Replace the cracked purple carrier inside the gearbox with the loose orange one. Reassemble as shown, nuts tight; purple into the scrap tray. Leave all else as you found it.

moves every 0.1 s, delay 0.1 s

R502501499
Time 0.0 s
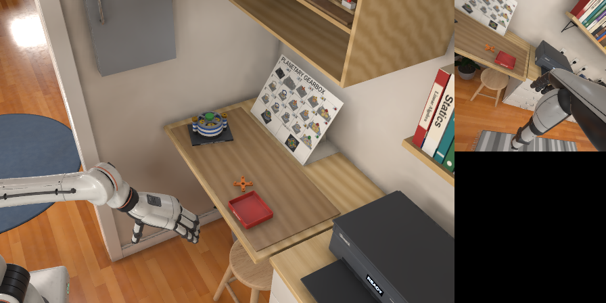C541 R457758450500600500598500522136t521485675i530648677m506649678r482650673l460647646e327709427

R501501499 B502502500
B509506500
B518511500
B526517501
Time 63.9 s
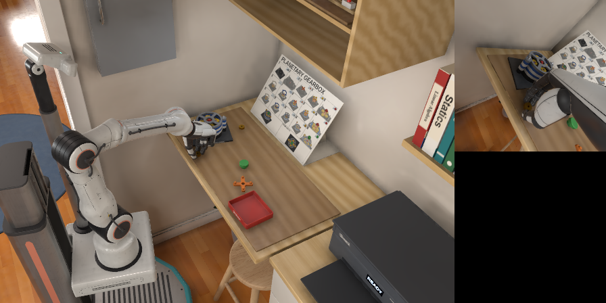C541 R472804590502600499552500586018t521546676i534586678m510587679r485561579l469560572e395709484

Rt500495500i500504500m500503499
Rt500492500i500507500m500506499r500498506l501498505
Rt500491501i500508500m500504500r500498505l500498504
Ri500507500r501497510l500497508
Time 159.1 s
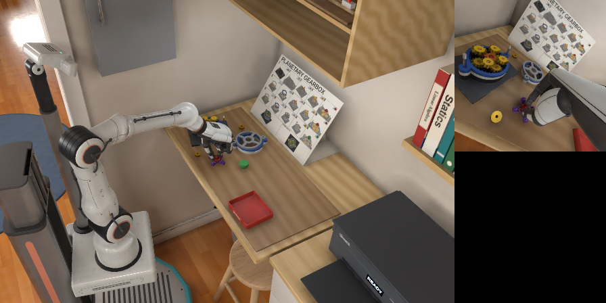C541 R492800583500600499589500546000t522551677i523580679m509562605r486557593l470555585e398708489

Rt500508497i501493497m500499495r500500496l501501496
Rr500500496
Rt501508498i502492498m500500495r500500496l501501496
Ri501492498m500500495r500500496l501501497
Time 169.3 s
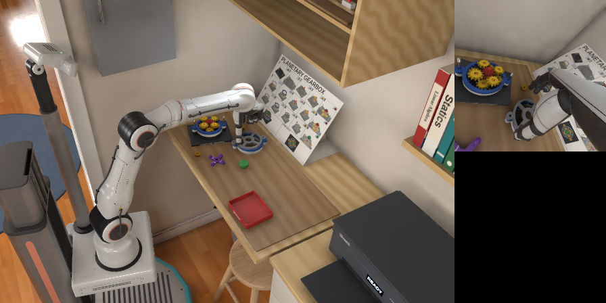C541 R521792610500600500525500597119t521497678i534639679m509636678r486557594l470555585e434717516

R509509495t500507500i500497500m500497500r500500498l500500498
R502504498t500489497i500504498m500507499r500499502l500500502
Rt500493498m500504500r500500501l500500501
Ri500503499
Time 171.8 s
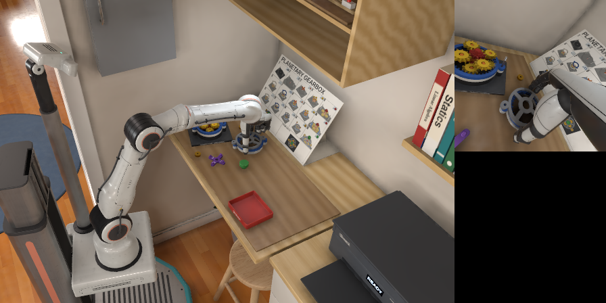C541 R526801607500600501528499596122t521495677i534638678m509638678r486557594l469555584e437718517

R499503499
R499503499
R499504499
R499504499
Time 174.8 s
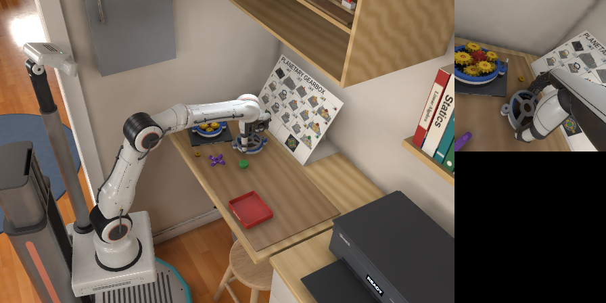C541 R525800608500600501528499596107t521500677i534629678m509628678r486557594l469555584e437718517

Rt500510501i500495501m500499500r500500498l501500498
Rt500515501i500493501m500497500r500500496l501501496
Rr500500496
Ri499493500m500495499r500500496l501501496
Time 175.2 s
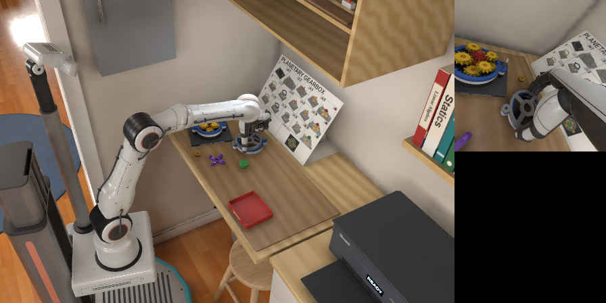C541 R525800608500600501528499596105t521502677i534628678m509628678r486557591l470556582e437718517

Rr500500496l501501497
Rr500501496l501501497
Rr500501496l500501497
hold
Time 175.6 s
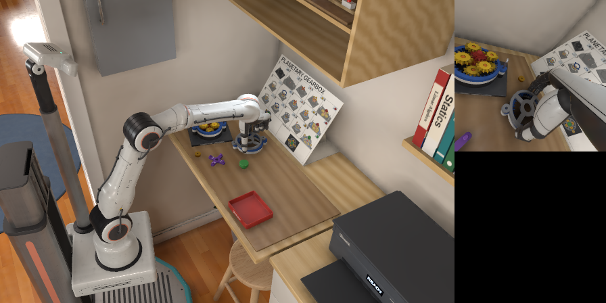C541 R525800608500600501528499596104t521502677i534628678m509628678r486557586l470557578e437718517

R500498499r500501496l500501497
R501497499
R502497498500501500500t501512500r500501497l500501497
R503497497500502500500r499502498
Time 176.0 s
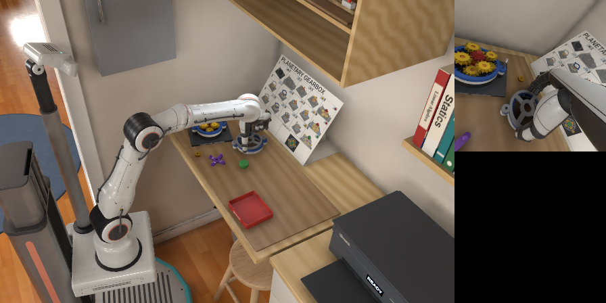C541 R525800608500600501528499596104t521502677i534628678m509628678r486558582l469559574e437718517

R503498497500502499500
hold
R500499498t501512501r500502499
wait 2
R499499499501500501500
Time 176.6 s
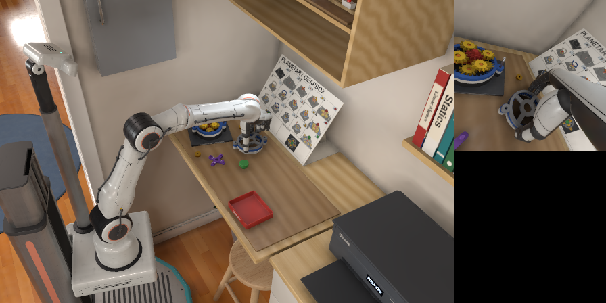C541 R527800608501600501530499595105t522502676i534628678m509628678r486561580l469559573e437718517

R500499500501501502500
R500499500
R499499499
R499499499
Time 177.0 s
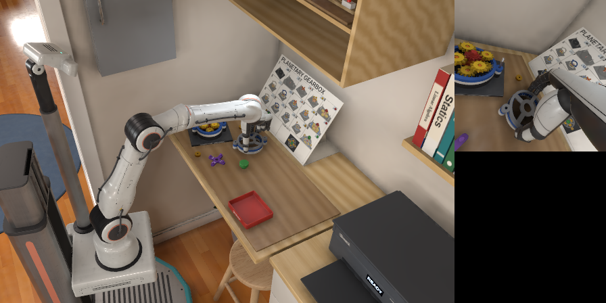C541 R527800608499600501531499595105t522502677i534628678m509628678r486561580l469559573e438718517

hold
hold
hold
Rt500509501i500495500m500497500
Rt500503500i500498500m500499500
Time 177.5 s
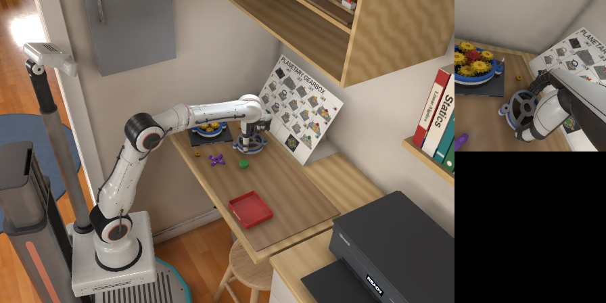C541 R527800608499600501531499595105t522502677i534628678m509628678r486561580l469559573e438718517

Rt500499500i500501500m500501500
Rt500499500i500501500m500501500
Rt500498500i500502500m500502500
Rt500498500i500503500m500503500
Rt500495500i500507500m500507500r500499502l500499502
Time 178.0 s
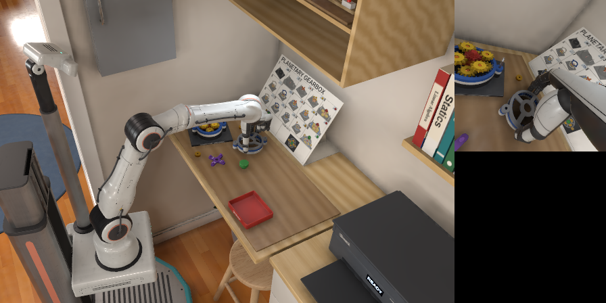C541 R527800608499600501531499595108t521499676i534629678m509629678r486561580l469559573e438718517

Rt500496500i500507500m500507500r500500505l500500504
Rt500498500r500499506l500498504
Rr500499504l501497508
Rr500496506
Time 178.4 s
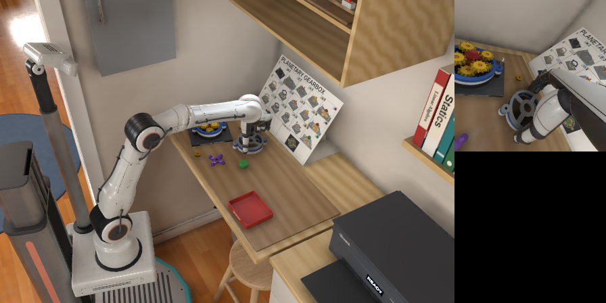C541 R527800608499600501531499595121t521495676i534637678m509637678r486561584l469558576e438718517

Rr500497507l501499505
Rr500498505l501500503
Rr500500503l501500502
Rr500500502
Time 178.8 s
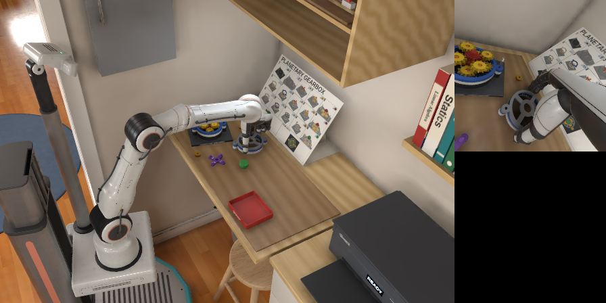C541 R527800608499600501531499595120t521495676i534637678m509637678r486557592l469556583e438718517

R499499498
R498500497
R498500496499500499500
R499501497
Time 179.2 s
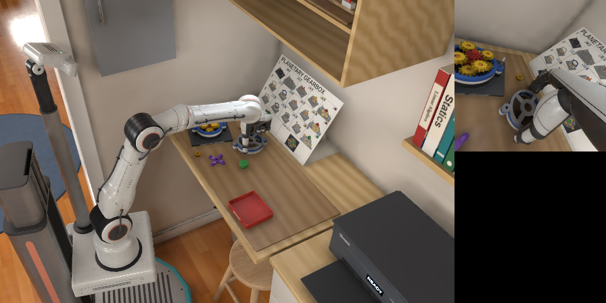C541 R526801608499600501531499595120t521495676i534637678m509637678r486557594l470555584e437718517

R499503498
R499504499
R499504499
R499503499
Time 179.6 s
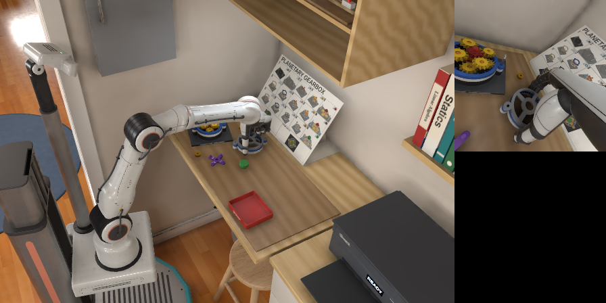C541 R526802607500600500531500595120t521495676i534637678m509637678r486557594l470555584e437718517

R499503499
R499503499
R499503499
hold
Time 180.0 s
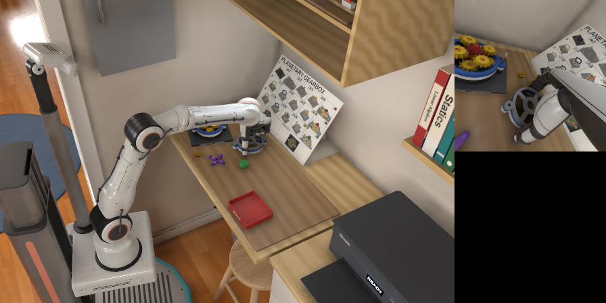C541 R526804607500600500531500595120t521495676i534637678m509637678r486557594l470555584e437718517

hold
R500500498t500507500i500495500m500494500
hold
R499500499500500500500t500506500i500495500
R499500499t500507500i500495500m500494500
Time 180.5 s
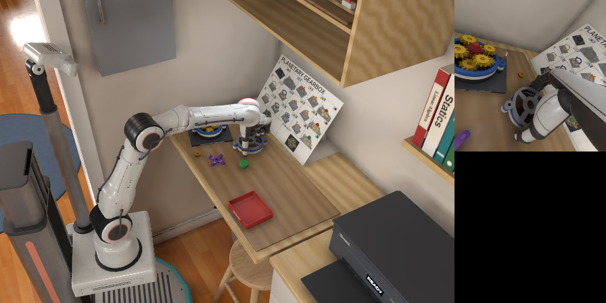C541 R526805607500600501531499595113t521499676i534633678m509634677r486557594l470555584e437718517

R499501499i500495500
Rt500507500i500499500m500494500
Rt500503500i500501500
Rt500502501m500495501
Rt500508501i499496500m500498500
Rt500516501i499492500m500494500r500501497l500501497
Rt501524501i499489501m500490500r500500496l501500496
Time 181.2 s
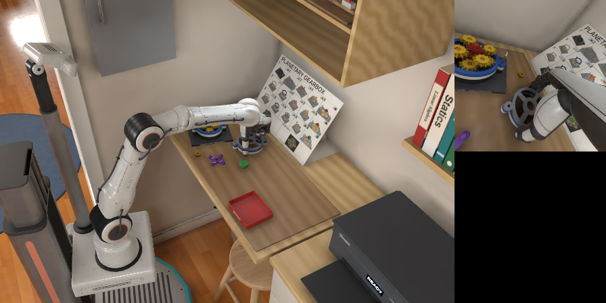C541 R526805607500600501531499595107t521502676i534630678m509630678r486557594l470555584e437718517

Rt501525500m500489500r500500496l501501496
Ri499490501r500500496l501501496
Rr500500496
Rr500501496l500501497
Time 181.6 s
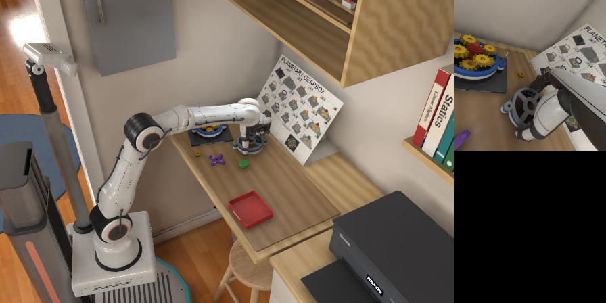C541 R526804607500600500531500595104t521504677i534629678m509629678r486557589l470557580e437718517

Rr500501496l500501497
hold
Rr499501496l500501497
hold
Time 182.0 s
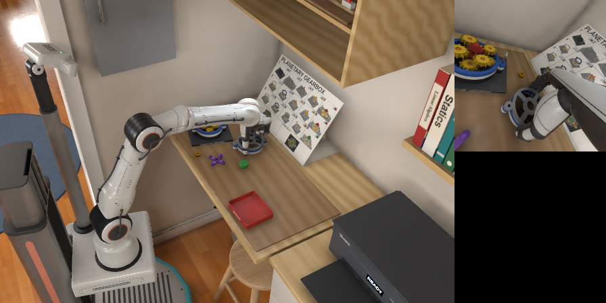C541 R526804607500600500531500595104t521504677i534629678m509629678r486558584l470558576e437718517

R499497499r499501497l500501497
R499491499
R498480500i499489500r500502498
R495471501
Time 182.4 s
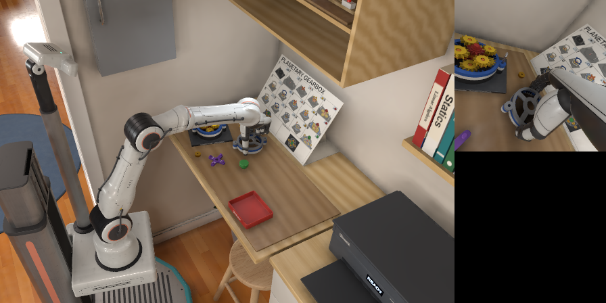C541 R526803607500600500531500595103t521504677i534629678m509630678r486559580l469559573e437718517

R486467505
R475467510
R467468514
R463471515
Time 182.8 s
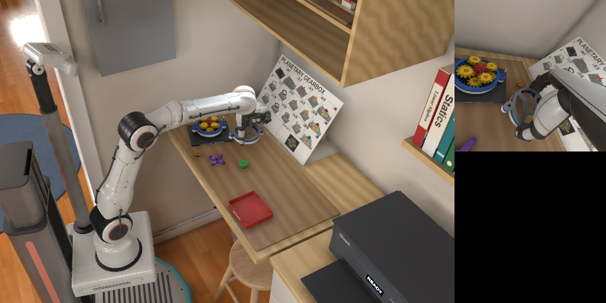C541 R520790610500600501531499595103t521504677i534629678m509630678r486560579l469559572e432716515

R460476516
R457483517
R456489518
R457493517
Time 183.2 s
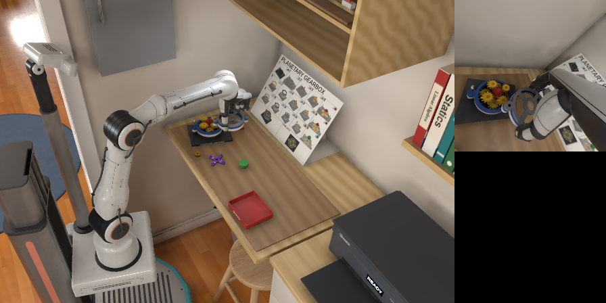C541 R503781617500600500531499595103t521504677i534629678m509630678r486560579l469559572e423712513

R461496515
R468498513
R477501509
R486505505
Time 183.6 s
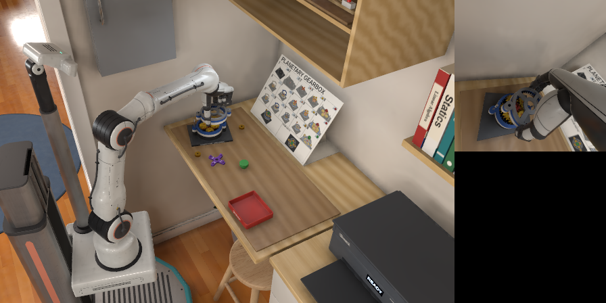C541 R487779625501600500531500595103t521504677i534629678m509630678r486560579l469559572e416711511

R494506501
R498502500
hold
hold
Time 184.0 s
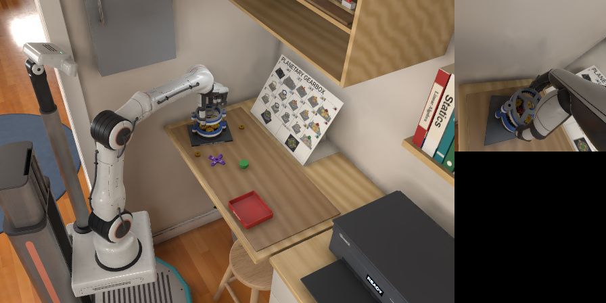C541 R483781626500600500531500595103t521504677i534629678m509630678r486560579l469559572e415710510

R500499499501500500500
hold
hold
R500499498
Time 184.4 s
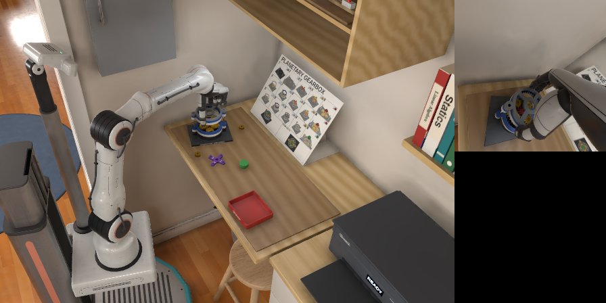C541 R483781626500600501531499595103t521504677i534629678m509630678r486560579l469559572e415710510

R500500497499500499500
R500501498499500498500
R499502499
R499502499
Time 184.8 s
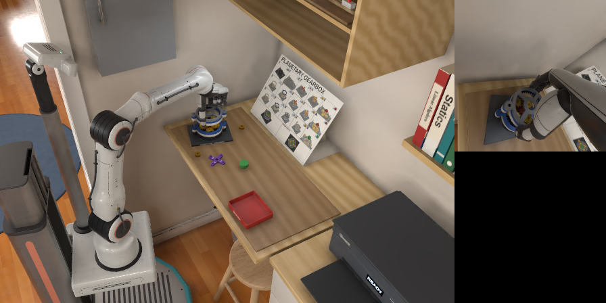C541 R483782626502600500531499595103t521504677i534629678m509630678r486560579l469559572e415710510

R500502499
R500502499
R500503498
R499502498
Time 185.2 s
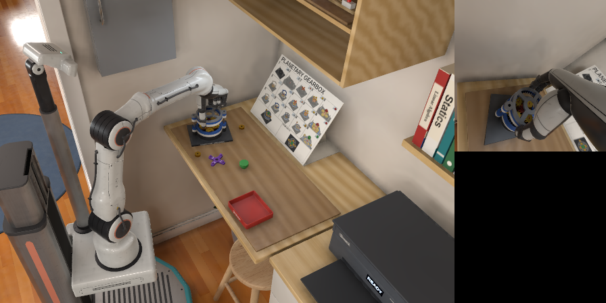C541 R483784626502600500531499595103t521504677i534629678m509630678r486560579l469559572e415710510

hold
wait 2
R500499499
R500500500
R500501500
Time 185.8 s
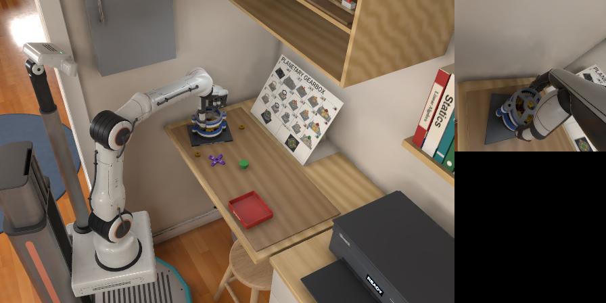C541 R483784626502600500531499595103t521504677i534629678m509630678r486560579l469559572e415710510

hold
hold
R499499499
R499499498t500522500i500488501m500489499r499501500
R500499498
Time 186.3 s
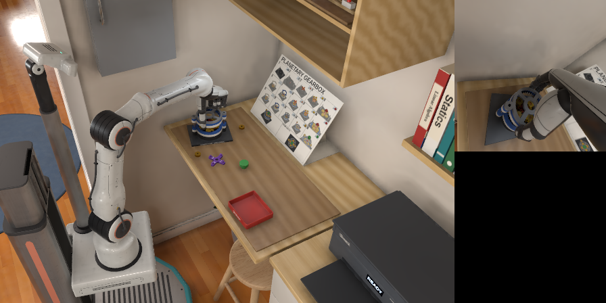C541 R483785626502600500531499595103t521504677i534629678m509630678r486560579l469559572e415710510

hold
R500500499
R500500500
hold
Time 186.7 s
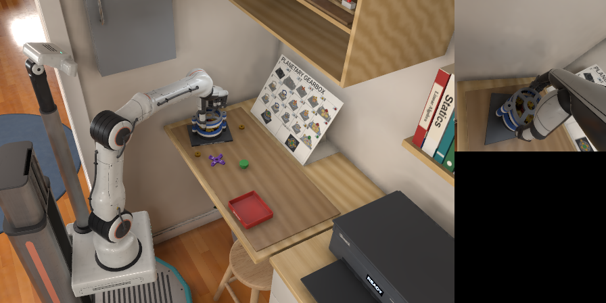C541 R483785626502600500531499595103t521504677i535629678m509629678r485561580l469559572e415710510

hold
R499499499
R499500498
R499502498
R500504499
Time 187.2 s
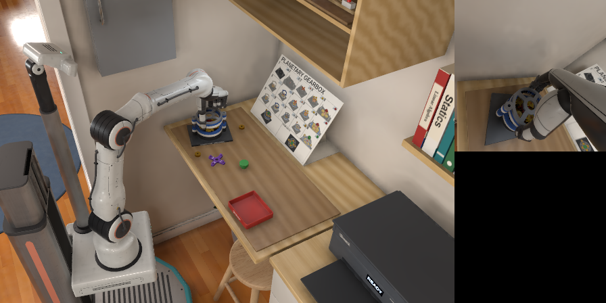C541 R483786626502600500531499595103t521504677i535629678m509629678r485561580l469559572e415710510

R500505499
R500505499
R500504499
R500504499
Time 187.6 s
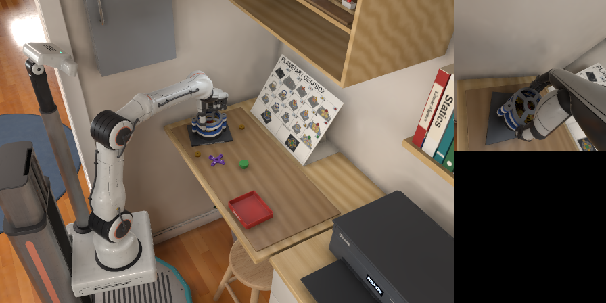C541 R483788626502600500531499595103t521504677i535629678m509629678r485561580l469559572e415710510

R499504499
R499504499
R500504499
R500502499
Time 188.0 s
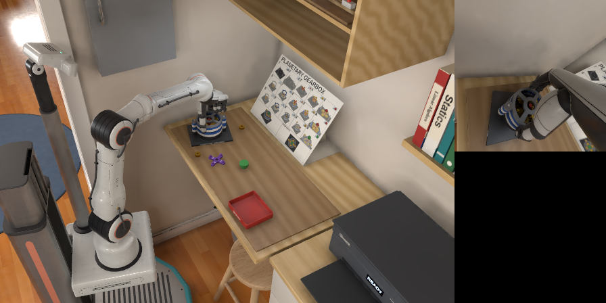C541 R483791626502600500531499595103t521504677i535629678m509629678r485561580l469559572e415711511

hold
hold
R499499499t501517500i499491500m500492499
Rt500506500i500497500m500497500
Rt500499500i500501500m500501500
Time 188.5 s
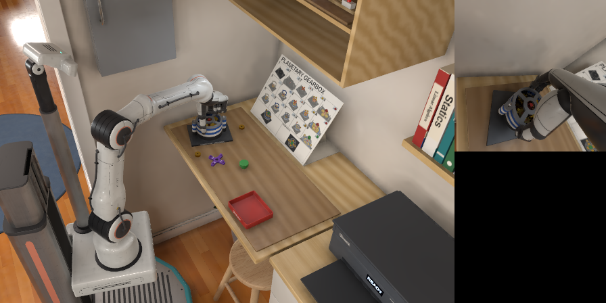C541 R483792626502600500531499595104t521504677i535629678m509629678r485561580l469559572e415711511

Rt500499500
Rt500499500i500502500m500502500
Rt500498500i500502500m500502500
Rt500495500i500505500m500505500r500499502l500499502
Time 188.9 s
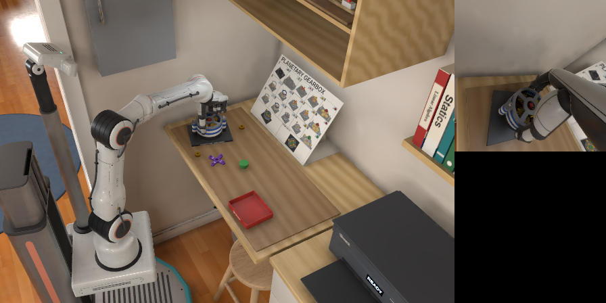C541 R483792626502600500531499595108t521502676i535631678m509632678r485561580l469559572e415711511

R500499499i499504500m500504500r500498506
Rt500498500m500502500r500498505l501497507
Rr500498509l501499504
Rl502497505
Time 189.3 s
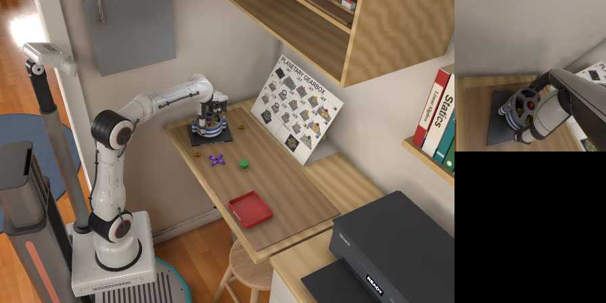C541 R483791626502600500531499595117t521497676i534635678m509635678r485559585l469557577e415711511

Rr500499507l501498504
R500497499t501500500r500500503l501498504
R500490499r500500503
R499481498l501501502
